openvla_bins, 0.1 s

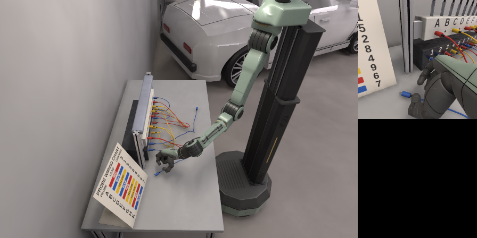R -101 281 1330, -41 84 35, -61 -54 58, 13, tips 22 34 129, 24 79 131, 8 52 89, -14 49 80. Base. Camera 1977, -1 -73 -68

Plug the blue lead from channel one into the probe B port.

128 128 128 128 128 128 28 128 128 128 128 128 128 128 128 128 128 128 128 128 128 128
